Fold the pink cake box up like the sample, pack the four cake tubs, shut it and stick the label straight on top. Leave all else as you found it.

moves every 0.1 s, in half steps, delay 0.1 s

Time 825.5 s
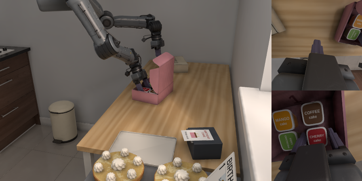C523 R514655599537591479451500413071e468569533 L538624664513599493452500412000e453559673

R482442512
R491426505
R501422496500500500497
R484432500
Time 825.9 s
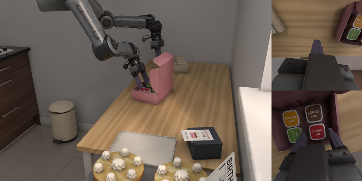C523 R512642600537591479451500413071e466570529 L538624664513599493452500412000e453559673

R454448508
R433460517
R431468519498500500497
R456480512
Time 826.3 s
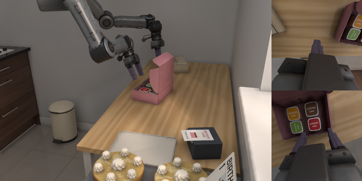C523 R502631602537591479451500413065e463571526 L538624664513599493452500412000e453559673

R485492504500500500497
hold
R502502500500502500497
hold
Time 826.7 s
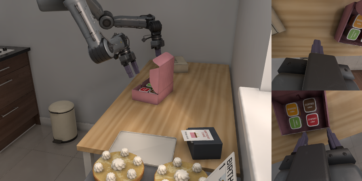C523 R498629603537590479451500413059e462572526 L538624664513599493452500412000e453559673

R500500500500500500497
hold
R500500500500500500497
hold
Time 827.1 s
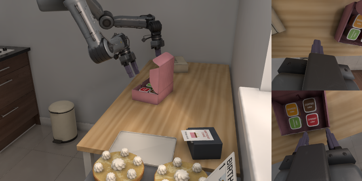C523 R498629603537590479450500413053e462572527 L538624664513599493452500412000e453559673

R500500500500500500497
hold
R500500500500500500497
hold
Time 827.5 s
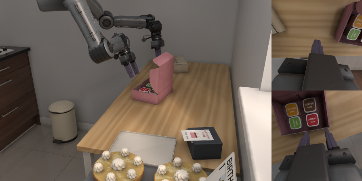C523 R498629603537590479450500413047e462572527 L538624664513599493452500412000e453559673

R500500500500500500497
hold
R500500500500500500497
hold
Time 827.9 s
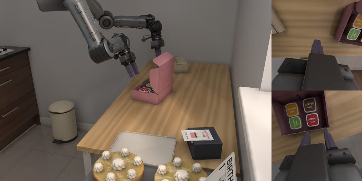C523 R498629603537590479450500413041e462572527 L538624664513599493452500412000e453559673

R500500500500500500497
hold
R500500500500500500497
hold
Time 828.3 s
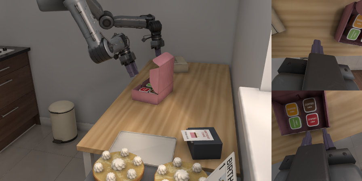C523 R498629604537590479450500413035e462572527 L538624664513599493452500412000e453559673

R500500500500500500497
R503494480502500502465 L486500488499500496500
R506486446505500509500 L458500466494500487500
R504482416506500513500 L437502449488500482500
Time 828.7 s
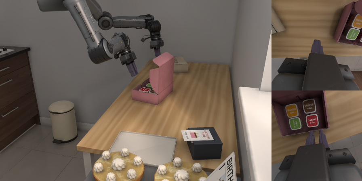C523 R499628601536591480450500413011e461572525 L536624663516598492452501412000e451560672

R503482409507498511500 L431502444487502480500
R506480414507498511500 L437498447489502480500
R508478416507500511500 L437498447489500480500
R506480416507500511500e413506474 L435498446489500480500
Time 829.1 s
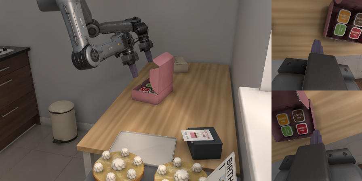C523 R500624581527595485451500413000e448574509 L522624650530594484452500413000e430571671

R506480416505500511500 L433498446489500478500e379516497
R508478414505500511500 L435498446487502478500e379506499
R510478415507500511500 L435500446487502480500
R507484434505500509500 L447504458490500482500
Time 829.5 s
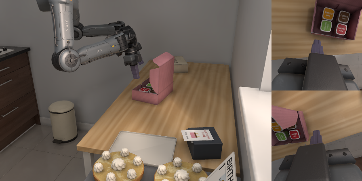C523 R501619562518598490452500413000e428576507 L507623638544586475451500413000e404575670

R503492466 L467518475495500489500
L487520490
L498510498498500498500
hold
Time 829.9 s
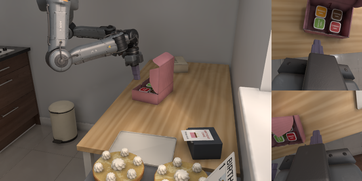C523 R502617555516598492452500412000e419576511 L501626633550582472451500413000e390573671

hold
R500500500
R523496495
R562488489 L498502500
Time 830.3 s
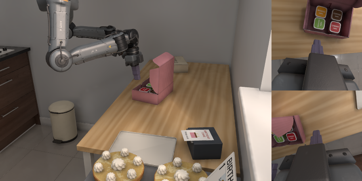C523 R503617555515598491451500413000e420576512 L500626633550582472451500413000e389573671

R593480487500502500500
R601480486 L500500500
R594482495
R583484512500500500500
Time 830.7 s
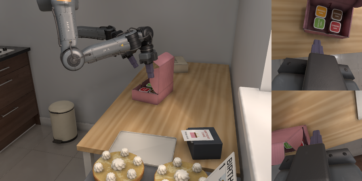C523 R522614552515598491451500413000e431578520 L500627634550582472451500413000e389573671

R572490536
R558494559
R546498573
R541500581
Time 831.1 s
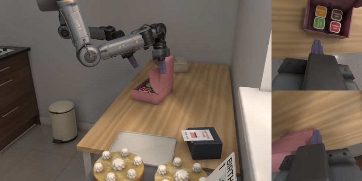C523 R537612564515599491451500413000e451575528 L500627633550582472451500413000e389573671

R524500574
R496500560
R467504546
R450508537
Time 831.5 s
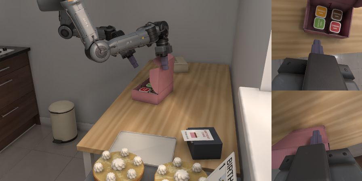C523 R538612578515598491451500413000e456573532 L500627633550582472451500413000e389573671

R445518533
R449532529
R456548524
R467550518
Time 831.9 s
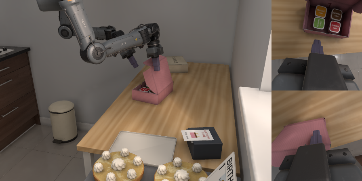C523 R528617584515598491451500413000e452575531 L500627634550582472451500413000e389573671

R478550511
R487550506
R496550501
R502548498
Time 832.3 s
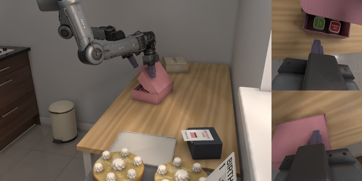C523 R524628586515598491451500413000e450575528 L500627633550582472451500413000e389573671

R506544497
R509542495
R507530495
R502514498
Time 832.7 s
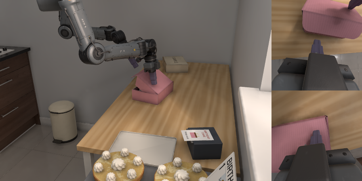C523 R526637585515598491451500413000e452575528 L500627633550582472451500413000e389573671

hold
hold
R502502502500498500500 L511512493
R502504502 L522524489
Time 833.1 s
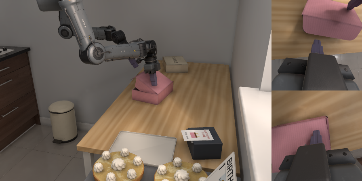C523 R526638585515599492451500413000e452575528 L501627633550582472451500413000e389573671

R504502503 L528528488
L524526489
L513518492
L506510499500498500500
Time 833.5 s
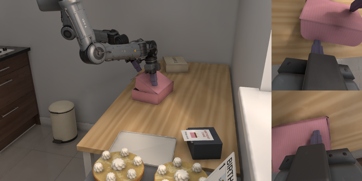C523 R526638585515599492451500413000e452575528 L506633630550582472451500413000e394574669

L504514499
L509520495
L513522494
L515520492
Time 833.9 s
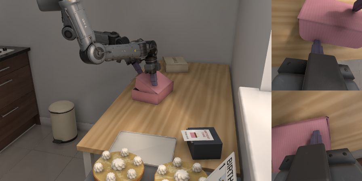C523 R526638585515598492451500413000e452575528 L508636630550582472452500413000e396575668

L518518490
L520516489
L522512487
L520510489
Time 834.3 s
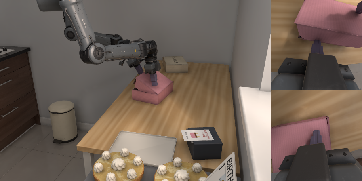C523 R526638585515598492451500413000e452575528 L512640628550582472452500412000e400576666

R498504502 L511512493
R496508501 L500518500
R496510501 L495518503
R496510501 L495516503
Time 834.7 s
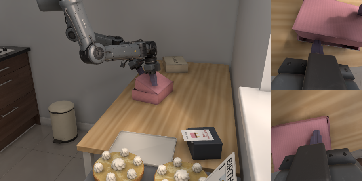C523 R526639585515598492451500413000e452575528 L513643627550582472452500412000e403576665

R496510501 L496510501
R496510501 L493502503
R498510502 L487498506
R498510502 L481494509
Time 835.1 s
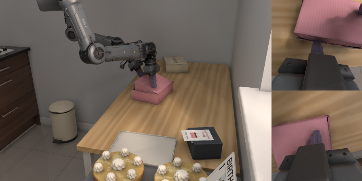C523 R525641586515598492451500413000e452575528 L512645627550582472452500412000e402576666

R498510500 L471488516
R498512500 L465480521
R498514502 L460472523
R498514500 L461464521
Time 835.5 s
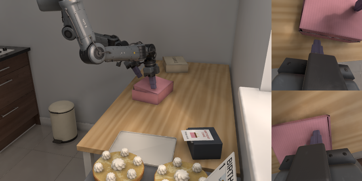C523 R525644586515599492451500413000e452575528 L505641631550582472452500412000e396575668

R498512500 L465460519
R498512500 L471460516
L481468509
R500504500 L487482506
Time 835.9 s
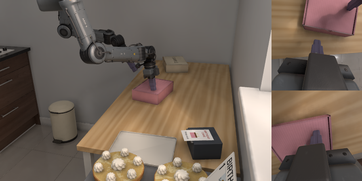C523 R525646586515598492451500413000e453575528 L498633635550582472452500412000e388572672

R500504500 L495492503
hold
hold
R500478500
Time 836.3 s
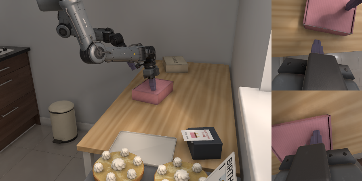C523 R525646586515599492451500413000e453575529 L497631636550582472452500412000e386571673

R500450500
R500436500
R500442500
R500466500
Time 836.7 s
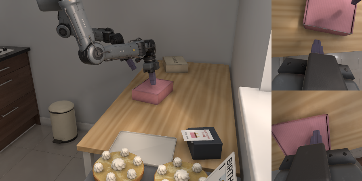C523 R524636586515598492451500413000e451575528 L497631636550582472452500412000e386571673

hold
R500498500
hold
R502500500
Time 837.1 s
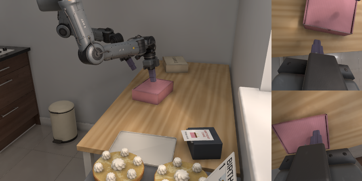C523 R524633586515599492451500413000e451575528 L497631636550582472452500412000e386571673

B500495494
B499485483
B498474471
B497464460
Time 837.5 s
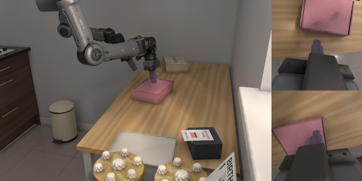C523 R525633579515599491448500414000e450575525 L499631629549582471449500414000e388571671

B496455450
B495448442
L498500496 B494442435
B494438430
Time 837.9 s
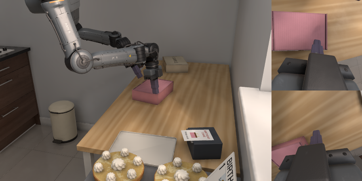C523 R524633539513599489435500424000e442575500 L507631593544582463436500423000e403571654

B493435427
B493434426
B493435426
B493438429
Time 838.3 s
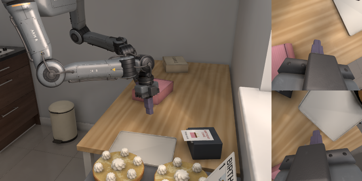C523 R512633485510599486420500440000e424575466 L507631541534582454420500440000e419571625

B494443435
B495449442
B496456450
B497464460
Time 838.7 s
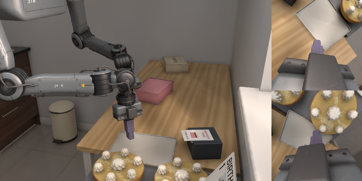C523 R492633442508599485410500457000e401575440 L498631498525582448410500456000e428571596

B498474471
B499485482
hold
hold
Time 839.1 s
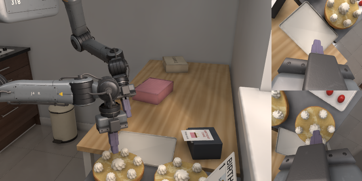C523 R481633425506599484407500464000e388575429 L492631481521582447407500464000e431571582

hold
hold
hold
hold
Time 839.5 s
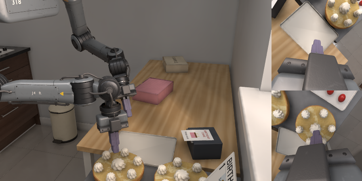C523 R482633426506598484407500464000e388575429 L492631482521582447407500463000e431571582

hold
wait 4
Re504500510
hold
Re511500510
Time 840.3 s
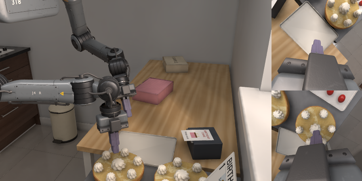C523 R482633426506599484407500464000e388575429 L492631482521582447407500463000e431571582

hold
Re515498509
Re519496512
Re519496512
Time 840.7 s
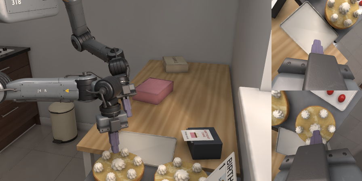C523 R482633426506599484407500464000e391575431 L492631482521582447407500463000e431572582

R500500500500500500540e519496512 L500500500500500500530
R479492489499494498540e491502494 L513500494505500492500
R444482471497484499540e445508464 L530500488513500480500
R420476458497478499540 L538502481521498473500
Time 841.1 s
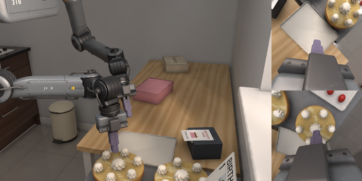C523 R479631425508598484408501460000e388575430 L495631482525582449407505464000e432572581

R417474457497478499540 L542500481523498472500
R419474460497478499537 L546498483523498472500
R421474459497476499500 L546498483522498470500
R418474459499476498500 L543498483522500470500
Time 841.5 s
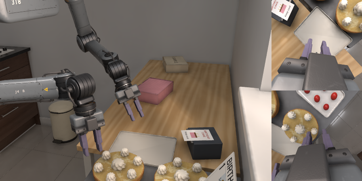C523 R463626417511598484415501447042e372576423 L503631478540583461410527465030e440572579

R419474460499478498500 L543498485523498472500
R419474460496478498500 L545498486523498472500
R420474458496476498500 L546498483522498470500
R421474459497476499500 L543496483522498470500
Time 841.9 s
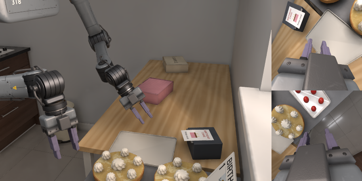C523 R445620408516598485426501432050e352574426 L512631474558578475419551472030e456571571

R422474461497478499500 L542494484522498470500
R421474459496478498500 L543494483522498470500
R419474460496478498500e502492618 L543494483523498472500
R423476463497478499500 L543498483523498472500
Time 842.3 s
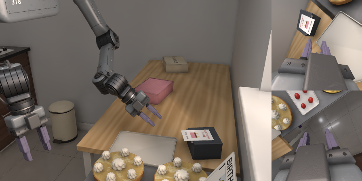C523 R427614399520597486440501420050e341573447 L522630470574566488433572481030e468568556

R434478465497480499500 L542502481522498470500
R455488476498488501500e528498542 L538514481521498473500
R480496491500494500500e510502508 L534528483519498477500
R495498496e501502497 L525538487513500483500
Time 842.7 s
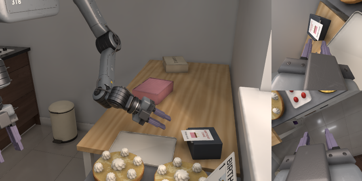C523 R412609392523597488451500413050e348571466 L531631466587549498451587494030e469567538

Re498500497 L511542495506500491500
L502534503
hold
hold
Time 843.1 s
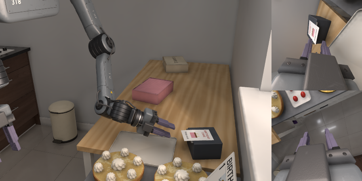C523 R412609392523597488452500412050e348571465 L534639465591542501458591499030e463568527

hold
L500502500
L504504500
L521512499
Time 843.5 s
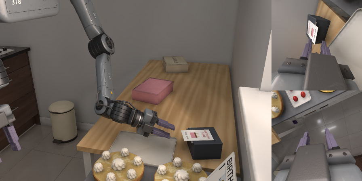C523 R412609392523597488452500412050e348571465 L534639465591542501458591499030e463568527

L536518501
L539518502
L534514502
L530508503
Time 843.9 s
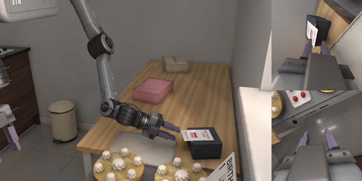C523 R412609392523597488452500412050e348571465 L541643465591542502458591499030e463567523

L529504501
L528502499
L525500499
L514500501
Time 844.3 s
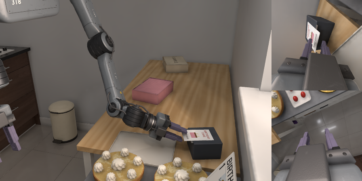C523 R412609392523597488452500412050e348571465 L547644465591542501458591499030e464565519

L504500500
hold
L499500498500502500470
L500500500
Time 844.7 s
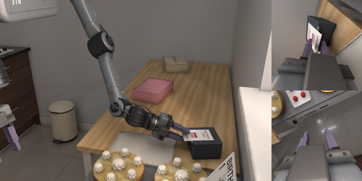C523 R412609392523597488452500412050e348571465 L549644465591542501458591499030e464564518

L501500502500500500500
hold
hold
hold
